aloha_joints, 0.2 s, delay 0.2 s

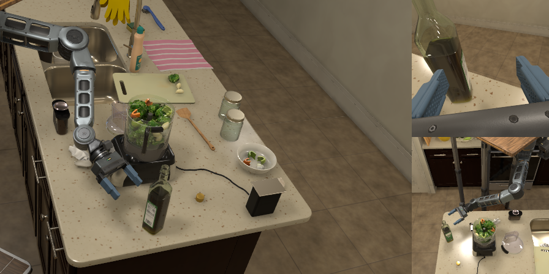R joints 56 87 117 88 8 -37 64, 200 -766 174, -27 -91 -32, -96 26 8, 94. Torso joints 486. Camera -888 -1219 1355, 77 17 -61, 37 -91 21
[0.981, 1.517, 2.050, 1.540, 0.146, -0.647, 1.115, 1.00, 0.486]

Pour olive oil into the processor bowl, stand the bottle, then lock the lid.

[0.965, 1.520, 2.097, 1.539, 0.086, -0.744, 1.163, 1.00, 0.483]
